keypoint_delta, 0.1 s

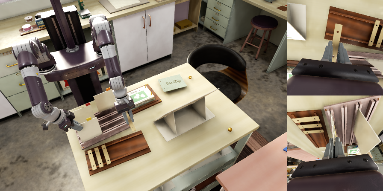R -373 860 599, 42 89 18, -47 5 88, 7. L -125 898 659, 18 93 -33, -91 4 -41, 19. Base. Camera 1011, -4 73 68, 100 6 0

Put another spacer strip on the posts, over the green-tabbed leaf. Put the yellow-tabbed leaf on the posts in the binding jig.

R500500500497500506503500494 L519497552523500509488500494 B500500500
